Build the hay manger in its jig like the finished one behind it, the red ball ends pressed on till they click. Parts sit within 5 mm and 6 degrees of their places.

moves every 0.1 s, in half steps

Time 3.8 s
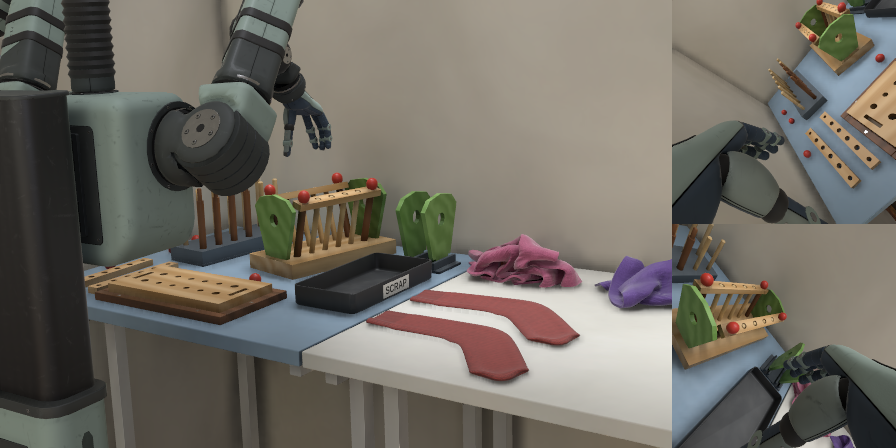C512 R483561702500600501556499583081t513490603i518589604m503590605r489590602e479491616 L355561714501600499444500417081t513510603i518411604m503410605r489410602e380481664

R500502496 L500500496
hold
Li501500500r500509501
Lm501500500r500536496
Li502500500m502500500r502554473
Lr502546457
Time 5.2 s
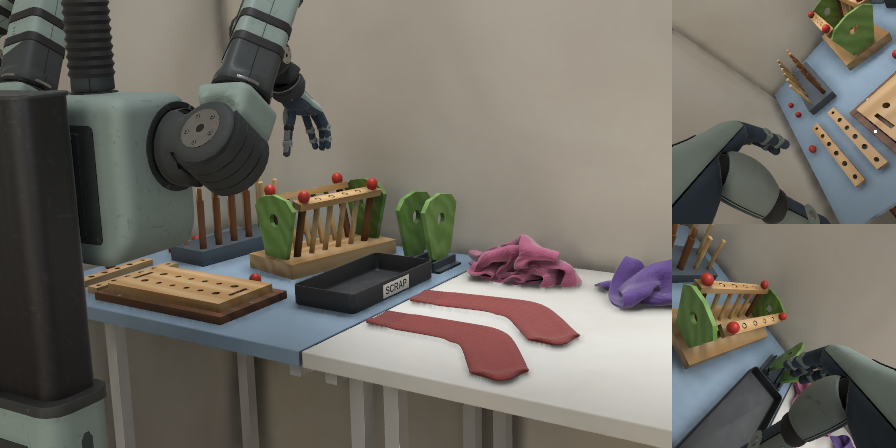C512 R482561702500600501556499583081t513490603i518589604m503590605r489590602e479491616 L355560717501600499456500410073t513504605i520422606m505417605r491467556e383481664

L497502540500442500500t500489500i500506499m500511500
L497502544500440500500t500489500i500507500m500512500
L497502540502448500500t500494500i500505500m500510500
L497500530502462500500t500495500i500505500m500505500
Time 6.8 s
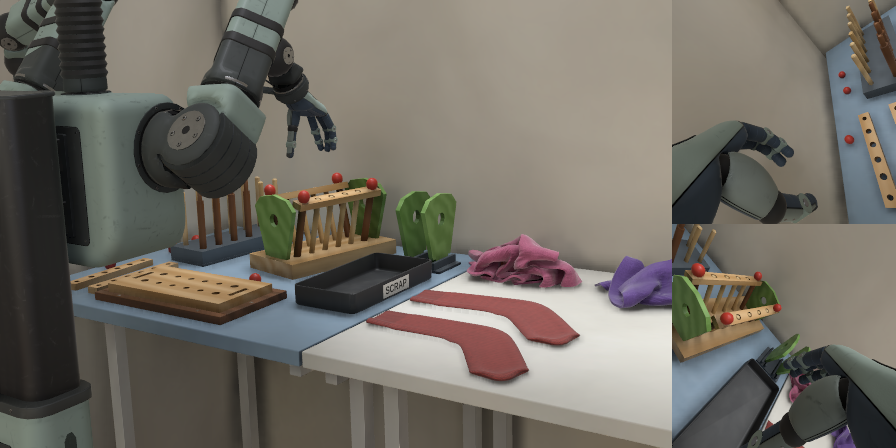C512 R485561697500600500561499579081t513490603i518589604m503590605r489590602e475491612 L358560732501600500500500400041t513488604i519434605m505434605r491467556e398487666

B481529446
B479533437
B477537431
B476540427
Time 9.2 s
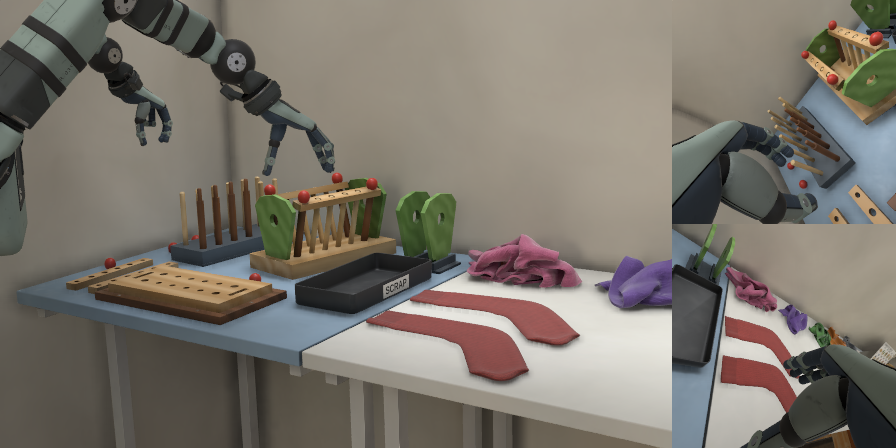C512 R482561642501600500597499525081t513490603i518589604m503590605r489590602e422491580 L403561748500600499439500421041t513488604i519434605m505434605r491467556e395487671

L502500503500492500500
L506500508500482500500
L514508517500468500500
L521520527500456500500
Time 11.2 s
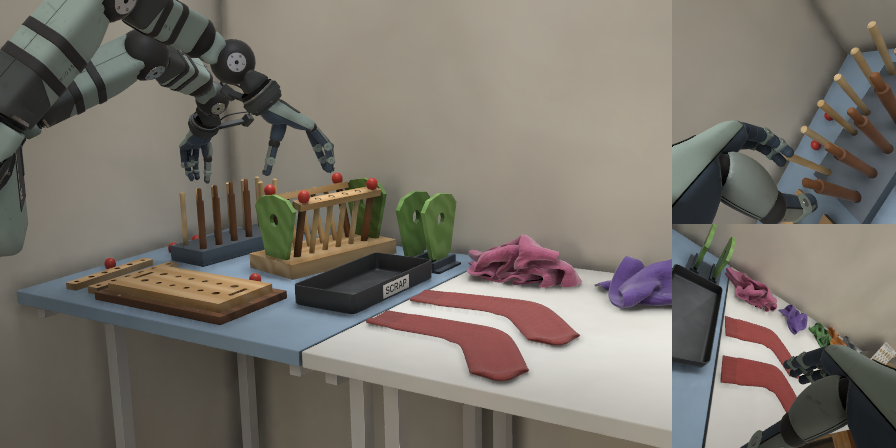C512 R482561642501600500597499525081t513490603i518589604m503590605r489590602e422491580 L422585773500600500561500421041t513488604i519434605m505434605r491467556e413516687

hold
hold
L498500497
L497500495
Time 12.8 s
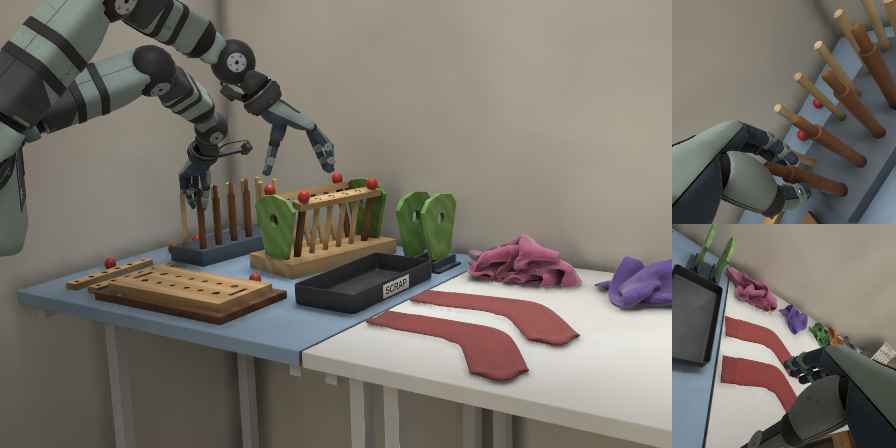C512 R482561642501600500597499525081t513490603i518589604m503590605r489590602e422491580 L420600773500600500561500421018t513477605i520446605m505446605r491467556e415524688

Lt500496500i500505500m500505500
Lt500495500i500505500m500505500
Lt500495500i500505500m500505500
Lt499500500i500501500m500505500
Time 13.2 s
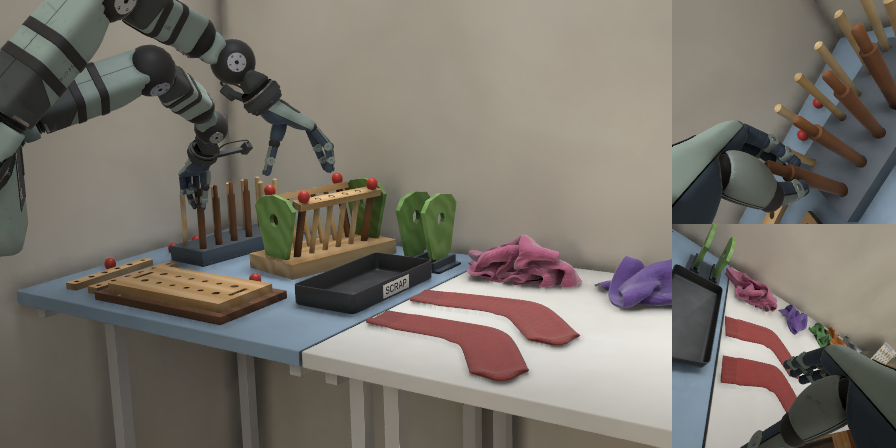C512 R482561642501600500597499525081t513490603i518589604m503590605r489590602e422491580 L420600772500600500561500421011t513474605i520450606m505451605r491467556e415524688

Lm500503500
Lt500494498i500504499m500501499r500500499
Lt501490498r500500498
Lt501492498r500500497
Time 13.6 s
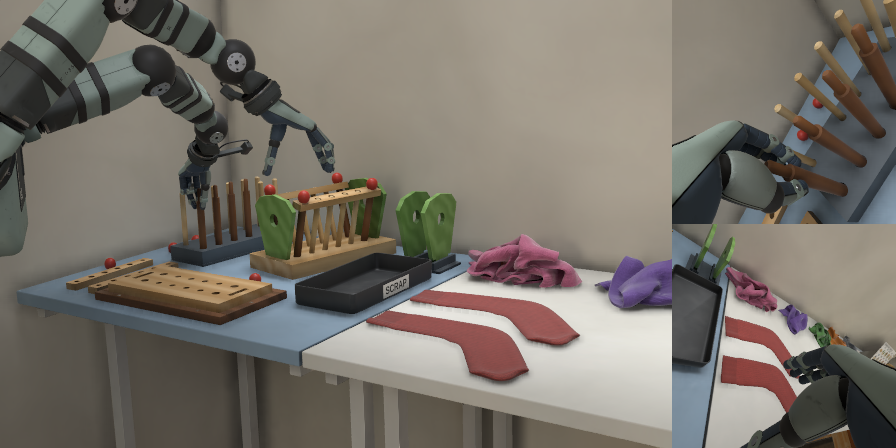C512 R482561642501600500597499525081t513490603i518589604m503590605r489590602e422491580 L420600772500600500561500421010t512473605i521450606m505451605r491467554e415524688

Lm500502499
Lt501493498i499505498m500503499r500500498
L499500498t501492498i498506498r500500498e495492506
Lm500504499r500500498e488480514
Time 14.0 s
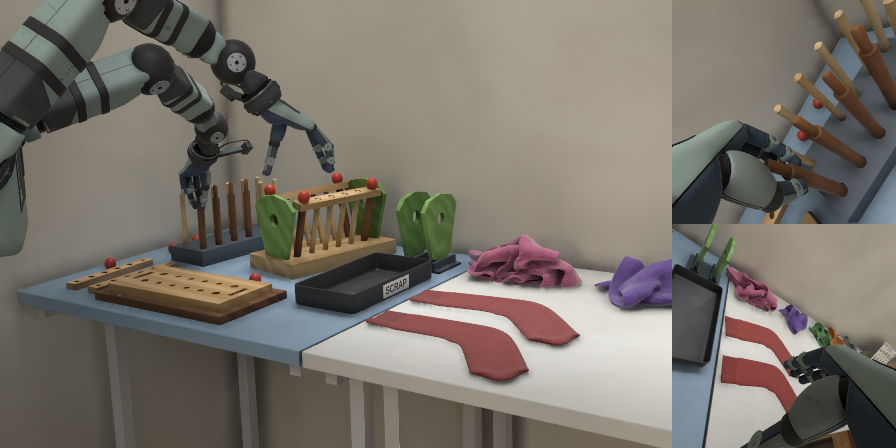C512 R482561642501600500597499525081t513490603i518589604m503590605r489590602e422491580 L421600773500600500561500421009t513473605i521450606m505452605r491467552e415523688

Lt501491497r500500498e483472517
L496500498501498502500i499506498m500503498r500500498e482476520
Lt502490497r500499498e480480521
L499500498500500500500r500499498e480484524
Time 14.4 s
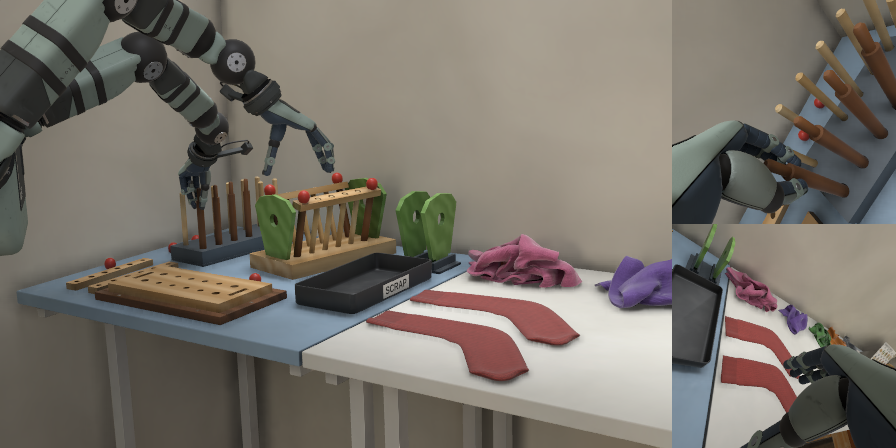C512 R482561642501600500597499525081t513490603i518589604m503590605r489590602e422491580 L420600773499600500562500421009t513473604i520450606m506452605r491466550e411518692

Le478486525
Lm499504499r500499499e478488525
Li498507498r500499499e478492528
R499500491 L496490498t502490497e480490521
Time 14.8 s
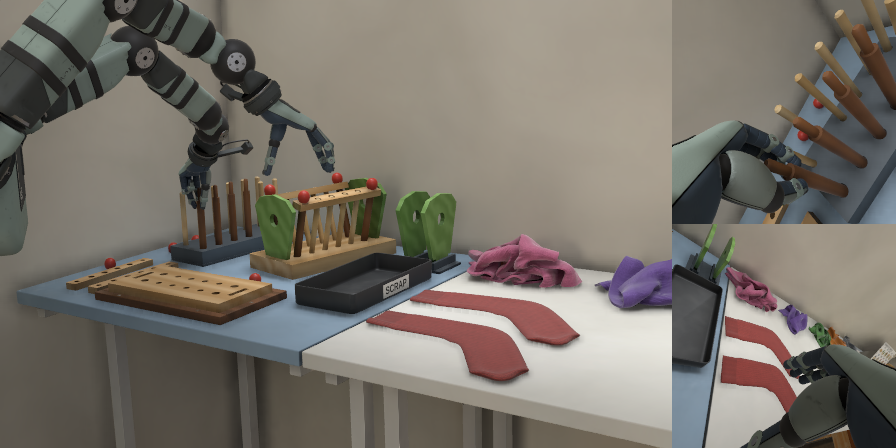C512 R482561642501600500597499525081t513490603i518589604m503590605r489590602e422491580 L421600772500600499561500421008t513472604i520450606m505453605r491465548e406515698

R501498477 L496472498r500499499e488484504
R507498454 L498452494t502489497e493474490
R512504426 L499436488503498501500
R514512405 L503436469502492499500
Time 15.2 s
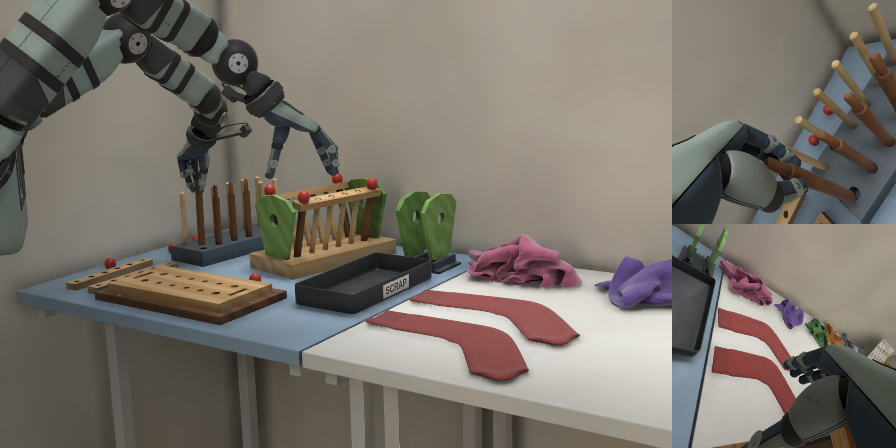C512 R484561631501600500597499525081t513490603i518589604m503590605r489590602e423489572 L421589771500600500562501422008t513472604i520450606m505453605r491464547e403509697

R516516397 L506454432503484498500
R517516398 L510474403505478497500
R517516398 L512490392505474494500
R517516398 L513500389505474494500
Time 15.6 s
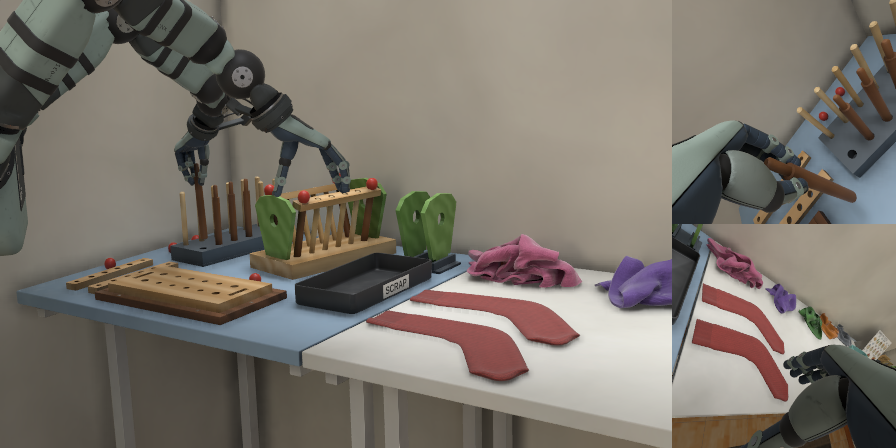C512 R488565608501600500597499525081t513490603i518589604m503590605r489590602e425488555 L424584751503600504574501433008t513472604i520450606m505453605r491464547e403500687

R515516399 L512502387505474494500t501490497i499508497
R515516399 L511502386505472494500
R516514404500498500500e495518423 L512502387504472492500
R512514416 L513502386504474492500
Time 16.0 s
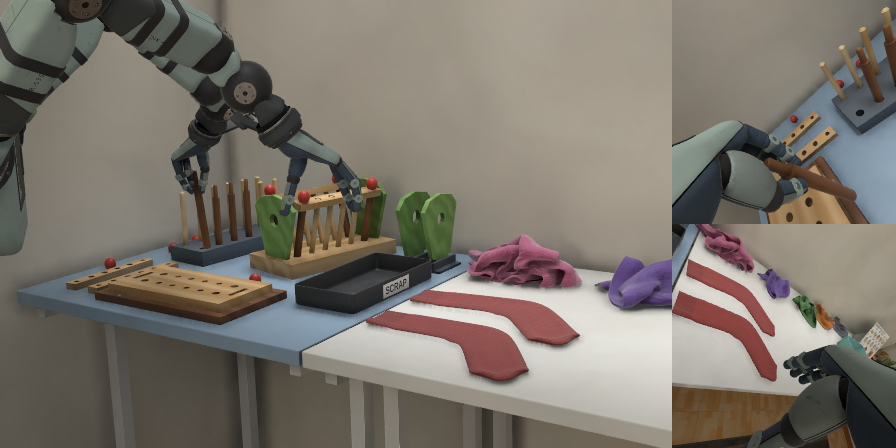C512 R492568587500600501597500526081t513490603i518589604m503590605r489590602e424490537 L427583726507599510586499450008t513472604i520450606m505453605r491464547e402495677

R509514440 L512502387503474493500
R505512465 L513502389503472493500
R501506487 L512504392502472492500
L512504392503474491500
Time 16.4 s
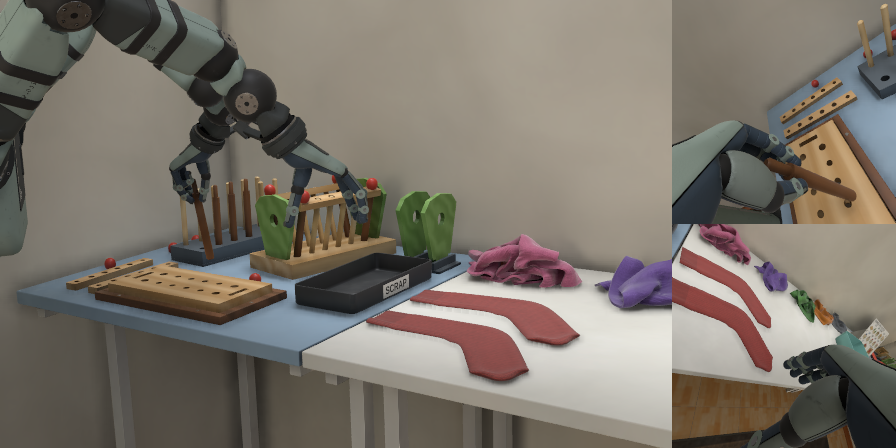C512 R493570580500600500597500526081t513490603i518589604m503590605r489590602e423493530 L430583702510598514595495468008t513472604i520450606m505453605r491464547e401492671

L511502390503474491500
L511506390502474492500
L511514397502474492500
L511524422502480492500
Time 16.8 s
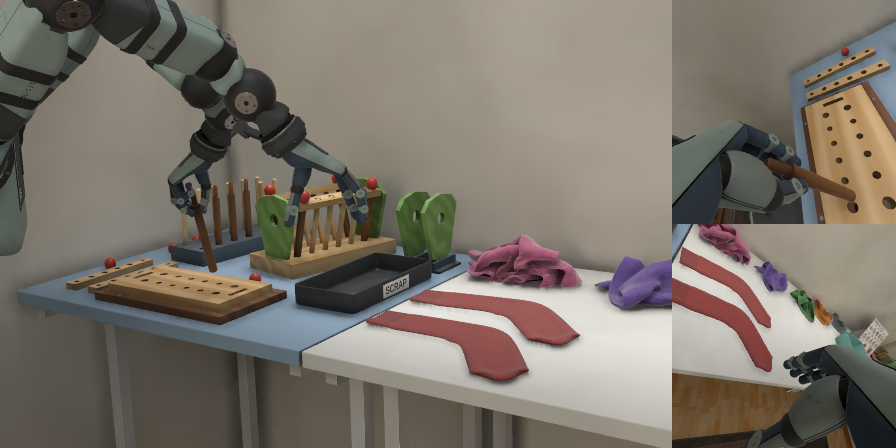C512 R493570580500600500597500526081t513490603i518589604m503590605r489590602e423493531 L433585679513597519598490486008t513472604i520450606m505453605r491464547e402493668

L509538464501488494500
L505540497499496498500
hold
L498506504i498509497
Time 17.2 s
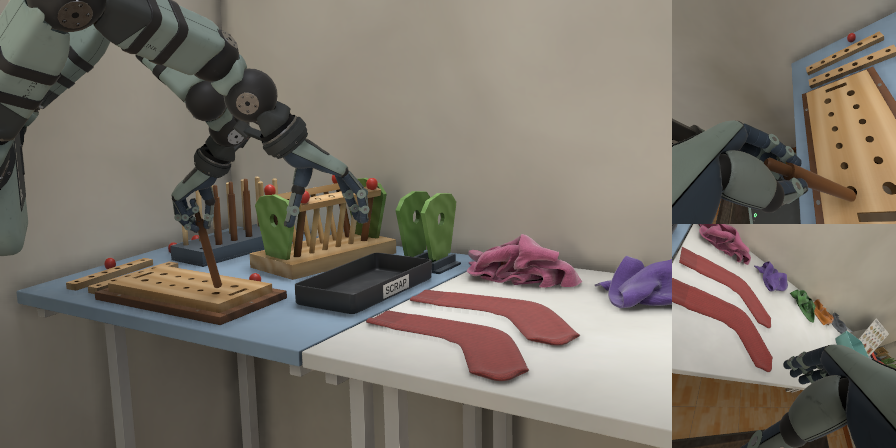C512 R493570581500600500597500526081t513490603i518589604m503590605r489590602e423493531 L435591677513597520599489489008t513472604i520450606m505453605r491464547e406497669

hold
hold
hold
hold
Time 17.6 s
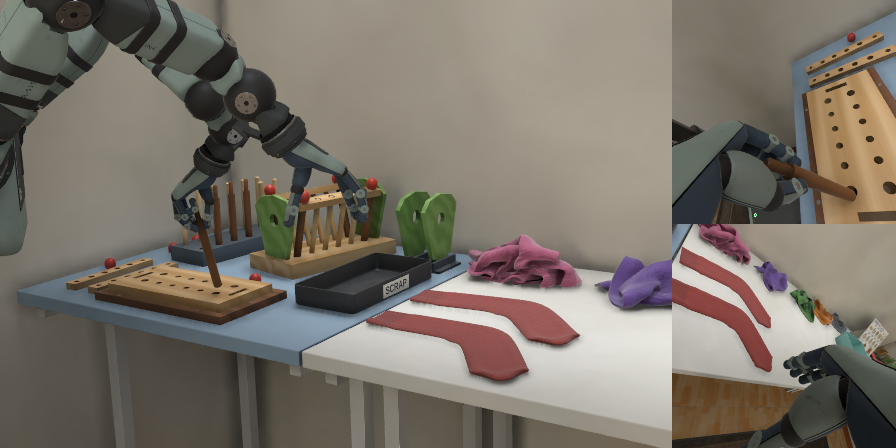C512 R493570580500600500597500526081t513490603i518589604m503590605r489590602e423493531 L434591677514597519599488489008t513472604i520450606m505453605r491464547e406497669

R497502502 L498504504
hold
L497502502
hold
hold
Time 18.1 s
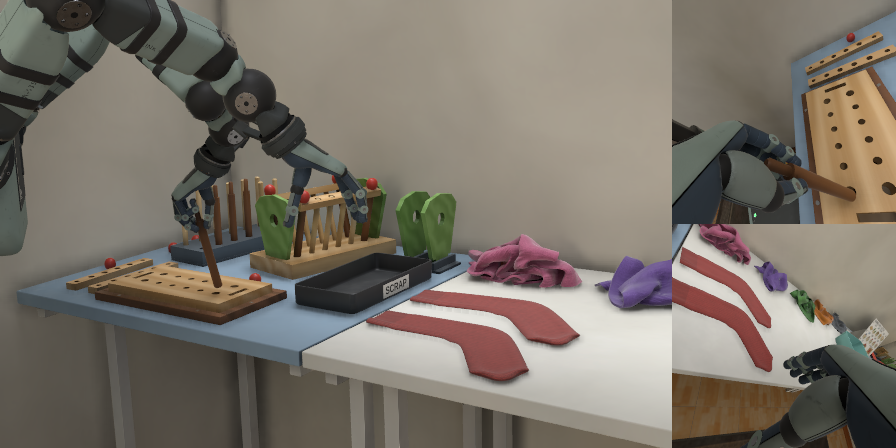C512 R493570581500600500597500526081t513490603i518589604m503590605r489590602e423493531 L434591677514597519599488489008t513472604i520450606m505453605r491464547e406497669

L495510496504498502500
L493516493506498505500
L494514495
L496506501503500501500
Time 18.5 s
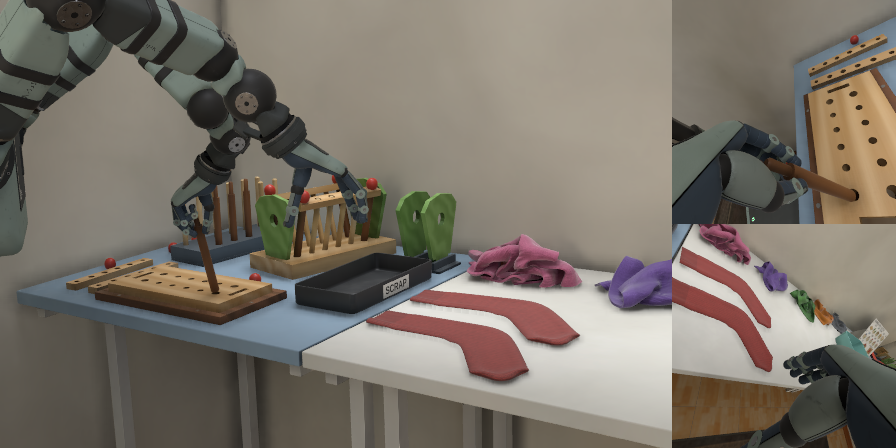C512 R493570580500600500597500526081t513490603i518589604m503590605r489590602e423493531 L434593676511597522599491489008t513472604i520450606m505453605r491464547e408499667

hold
L497500502500500500500
hold
L497502499
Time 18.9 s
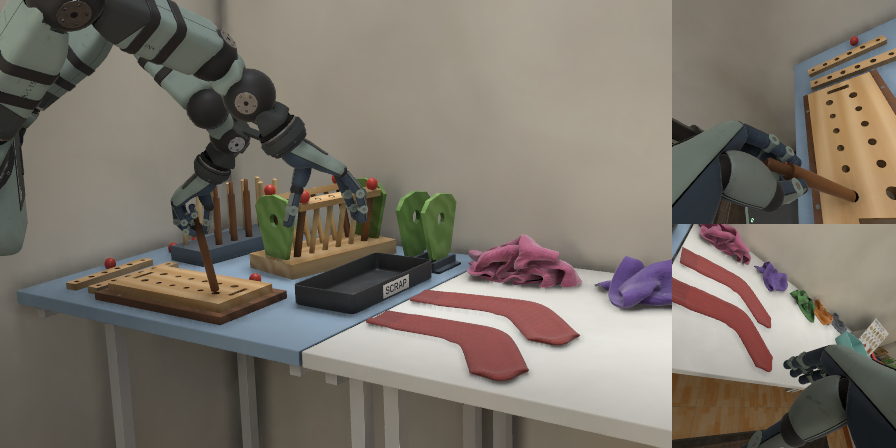C512 R493570581500600500597500526081t513490603i518589604m503590605r489590602e423493531 L434593676511597523599491489008t513472604i520450606m505453605r491464547e408499667

L497504499
L497506502
L497508502
L498510504
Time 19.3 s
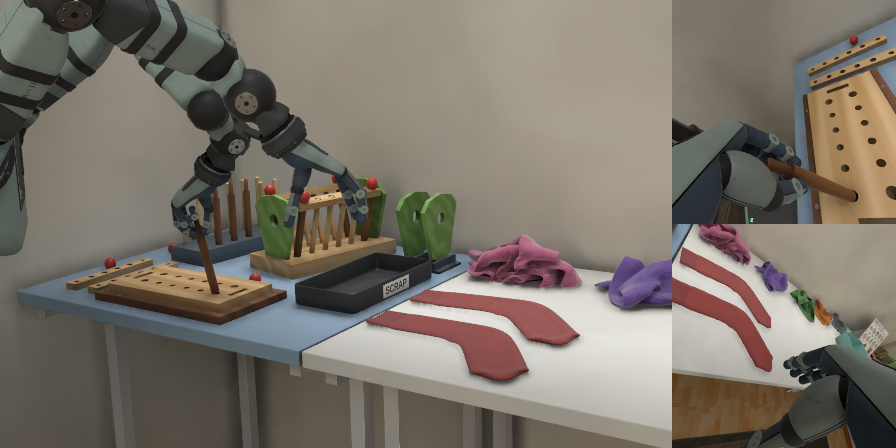C512 R493570580500600500597500526081t513490603i518589604m503590605r489590602e423493531 L434594676511597523599491489008t513472604i520450606m505453605r491464547e408500667

L499512503
L499512503
L499512503
L499512503
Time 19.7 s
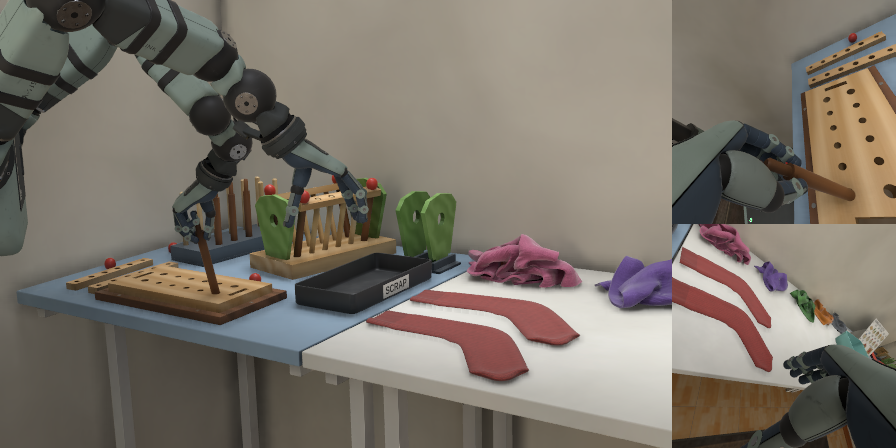C512 R493570581500600500597500526081t513490603i518589604m503590605r489590602e423493531 L434596677511597523599491489008t513472604i520450606m505453605r491464547e410501667

L499512503
L498510504
L497510502501500502500
L498512501
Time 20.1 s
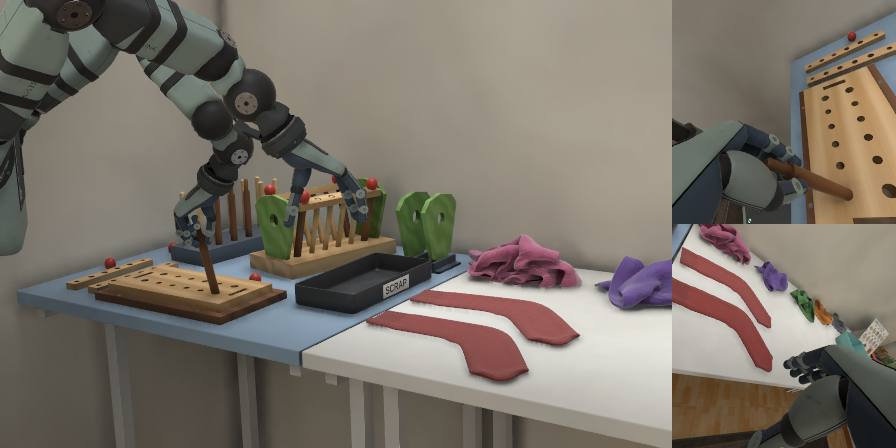C512 R493570581500600500597500526081t513490603i518589604m503590605r489590602e423493531 L434598677510597523599492489008t513472604i520450606m505453605r491464547e411503667

L499512503
L499512503
L499512503
hold
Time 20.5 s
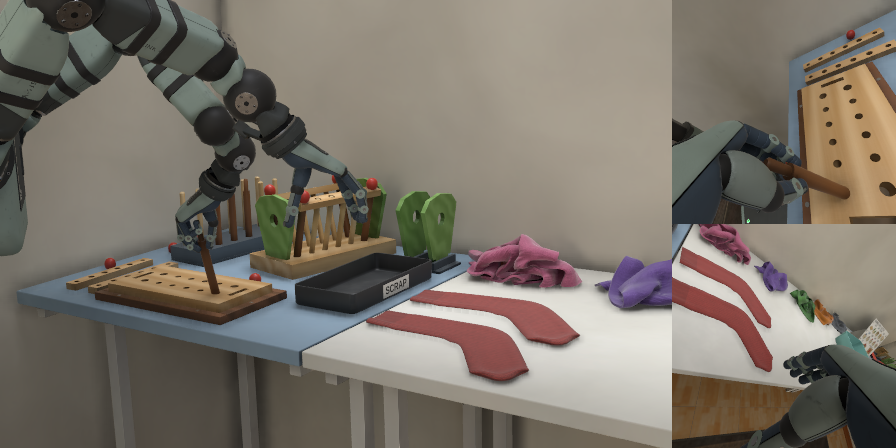C512 R493570581500600500597500526081t513490603i518589604m503590605r489590602e423493531 L435600678510597523599492489008t513472604i520450606m505453605r491464547e412505667

hold
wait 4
Lt503490498m501502499
hold
L497502502t501495499i499505499m500501500
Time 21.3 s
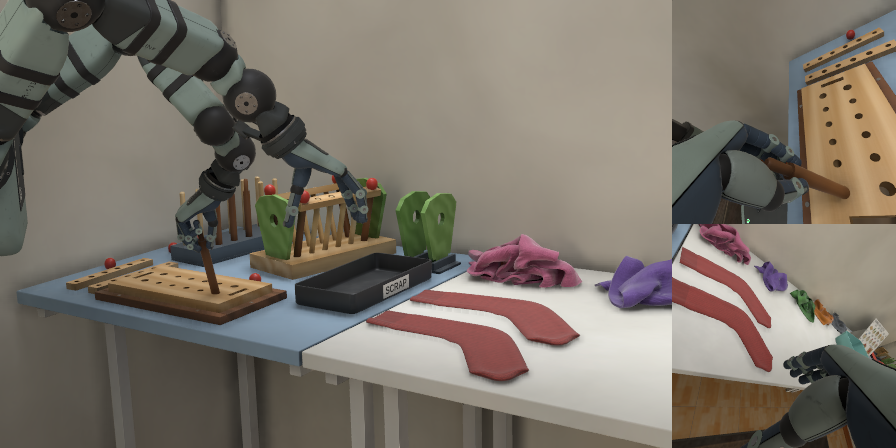C512 R493570580500600500597500526081t513490603i518589604m503590605r489590602e423493531 L435600677510597523599492489008t513472605i520450606m505453605r491464547e412505667

L497500502t499500500i500501500m499500500
Li500499500m499500500
L497500499t500501500m500499500
L496492498t500501499i500499499
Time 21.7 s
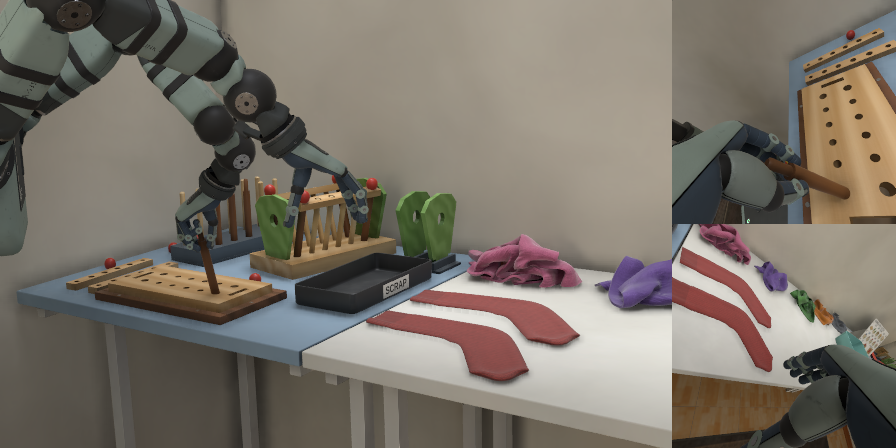C512 R493570581500600500597500526081t513490603i518589604m503590605r489590602e423493531 L435600677510597523599492489011t513474605i521449606m505452605r491464547e412505667

L494478495i500499499m500498499
L491464494t500505499i499495499m500494499
L489450491t500508500i499491500m500490500r500501504
L487440492t500510500i499489500m500487501
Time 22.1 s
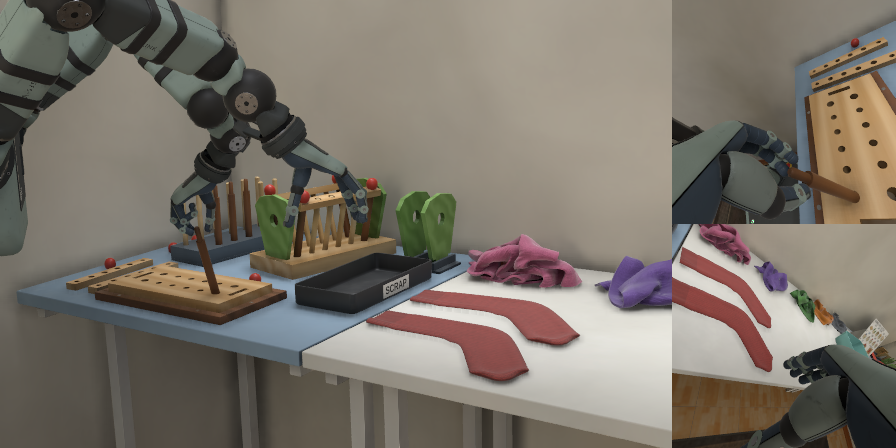C512 R493570581500600500597500526081t513490603i518589604m503590605r489590602e423493531 L433590676510597523599492489023t513479604i520443605m505445605r491465549e408499666

L486432497498500501500t500509500i500491500m500489501r500501504
L481444528497502502500t500505500r500501504
L477468572495506503500r500501504
L474488603493508505500m501499500
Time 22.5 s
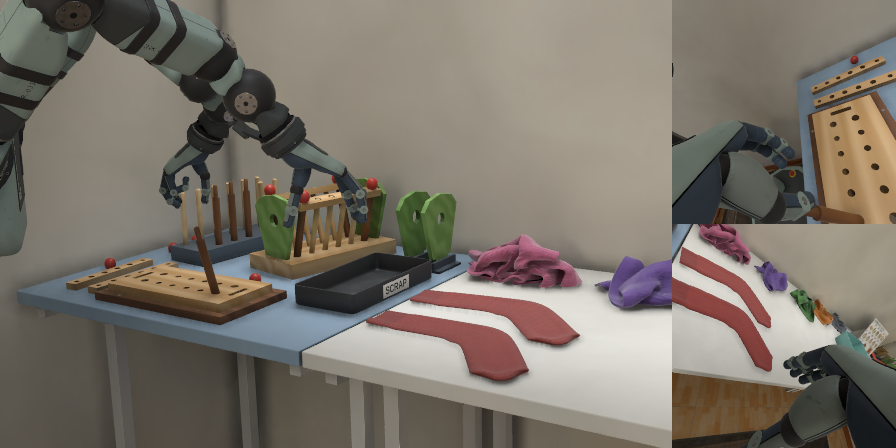C512 R493570580500600501597500526081t513490603i518589604m503590605r489590602e423493531 L430580685509598520599494487037t512486604i520436605m505436606r491466554e401491667

L474500613493508505500r500500502
L474504613496508505500r500500501
L474502610496508505500
L476502609495508503500
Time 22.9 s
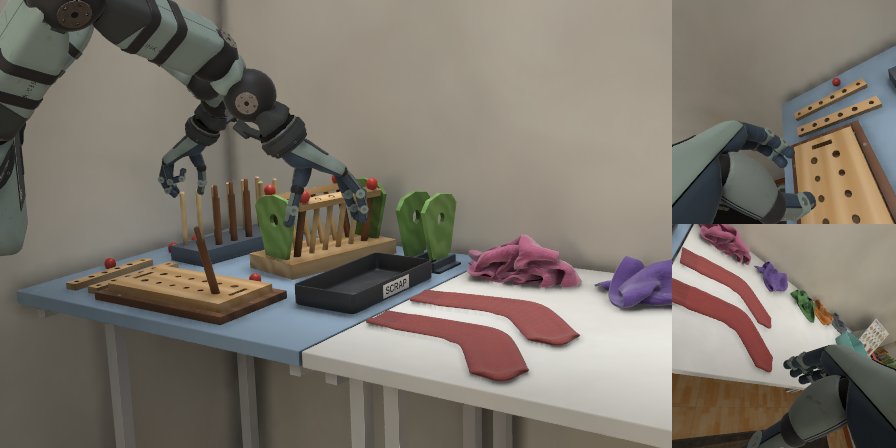C512 R493570581500600500597500526081t513490603i518589604m503590605r489590602e423493531 L425580707507599516598496482037t512486604i520436605m506436606r491466555e399491674

L474502610495508503500
L474504610495508503500
L474504610493508505500
L474502610493508505500
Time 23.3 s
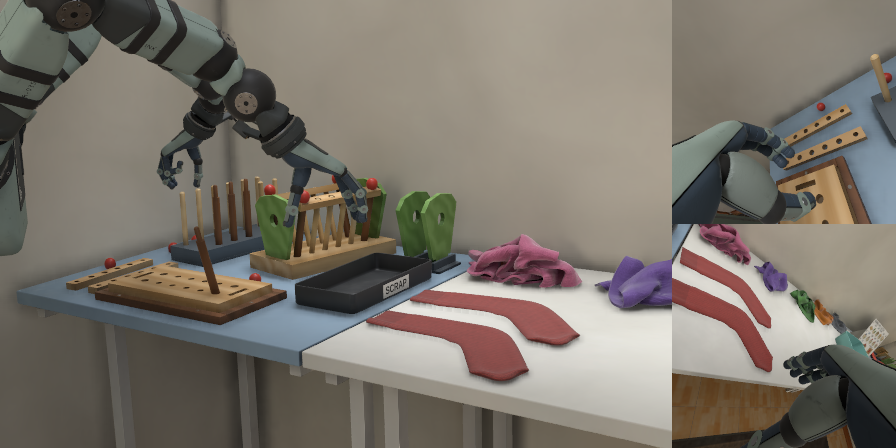C512 R493570581500600500597500526081t513490603i518589604m503590605r489590602e423493531 L420581731504599510597498477037t512486604i520436605m506436606r491466555e400495682

L476502609495508503500
L475502608495508503500
L475502608495510503500
L474502610495510503500
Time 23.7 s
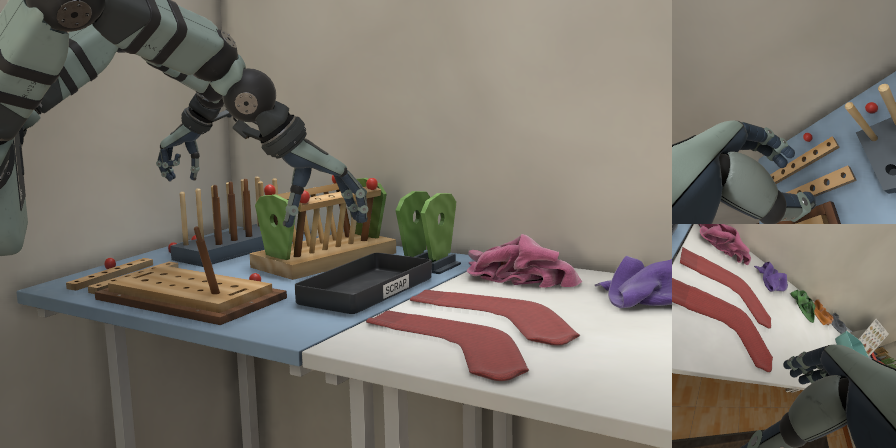C512 R493570581500600500597500526081t513490603i518589604m503590605r489590602e423493531 L415581758502600504595500470037t512486604i520436605m506436606r491466555e403504692

L473504609495508503500
L475508605494508502500
L478516598494508502500
L483526573497506502500
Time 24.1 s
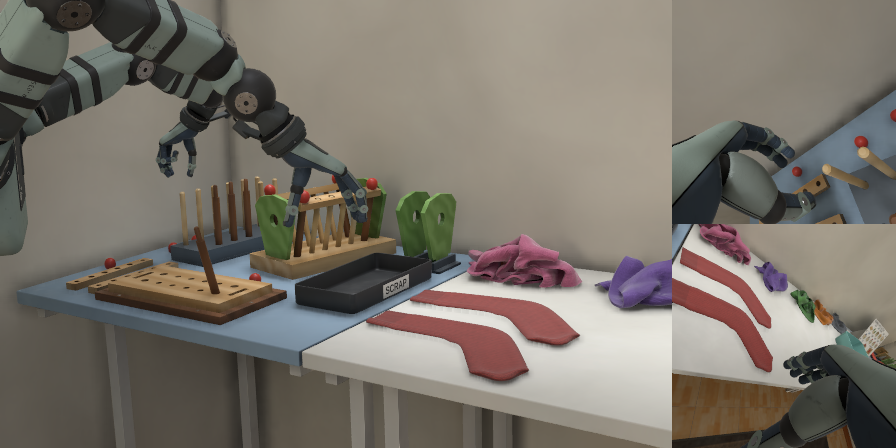C512 R493570581500600500597500526081t513490603i518589604m503590605r489590602e423493530 L410583778500600499594500465037t512486604i520436605m506436606r491466555e403520704

L491538536
L497534509
L499518498
hold
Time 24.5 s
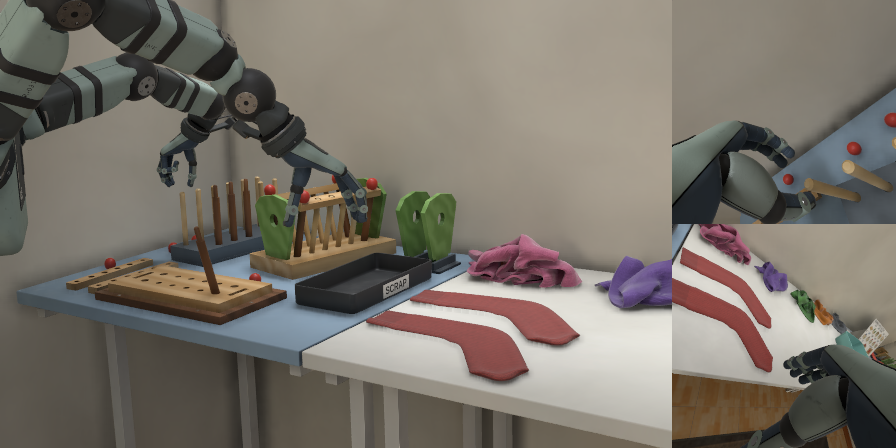C512 R493570581500600500597500526081t513490603i518589604m503590605r489590602e423493530 L409589783499600499593500464037t512486604i520436605m506436606r491466555e403527709

hold
hold
L498500497
L498502497t500498500i500502500m500502500
L500518493t500495500i500505500m500506500
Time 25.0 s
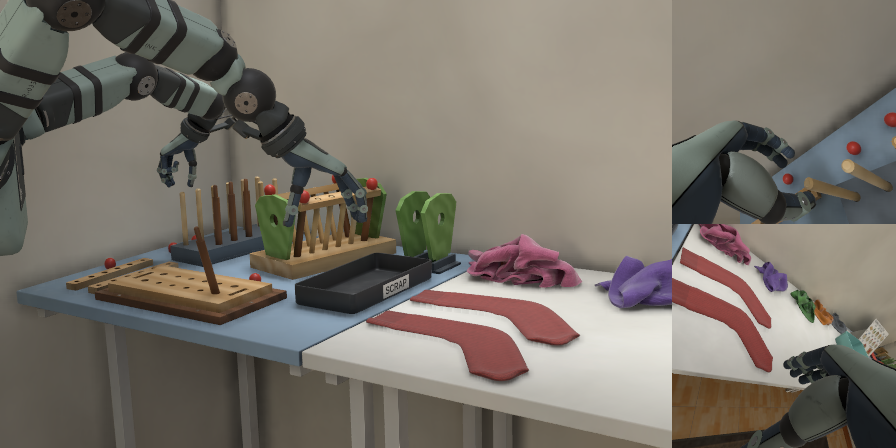C512 R493570581500600500597500526081t513490603i518589604m503590605r489590602e423493531 L409590783499600499593500464036t512485604i520436605m506437606r491466555e403527709

L502536492501500497500
L501544494t500495500i500505500m500506500
L498542497t500496500i500505500m500506500
L496526498t500496500i500505500m500506500
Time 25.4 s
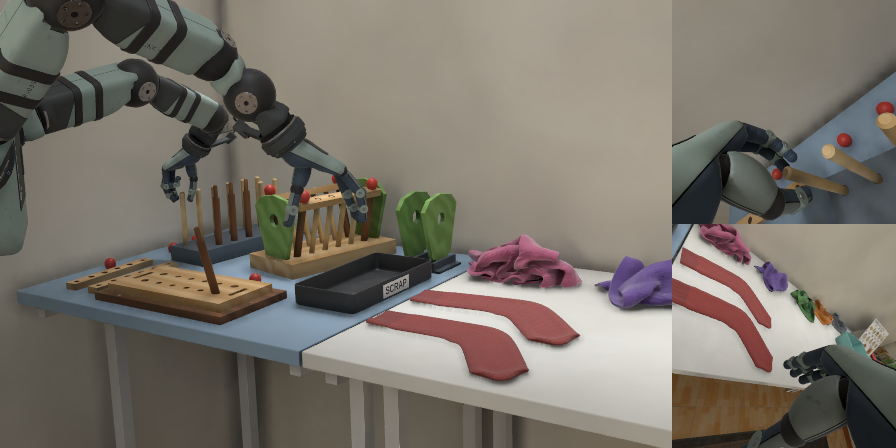C512 R493570581500600500597500526081t513490603i518589604m503590605r489590602e423493531 L410598782500600499593499464024t513480604i520443605m506445606r491466555e403530710

Lt500496500i500505500m500506500
Lt500496500i500505500m500506500
Lt500496500i500505500m500506500
Lt500496500i500505500m500506500
